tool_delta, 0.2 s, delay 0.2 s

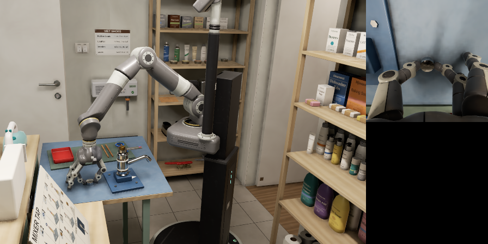R -398 810 1449, -2 100 -1, -91 -3 -41, 30, tips 0 -27 175, 30 94 176, 0 26 177, -30 94 176. Base. Camera 834, 2 33 94, 100 -5 0

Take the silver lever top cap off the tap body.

R500500500500500500509t500495500i500500500m500505500r500500500 B500500500
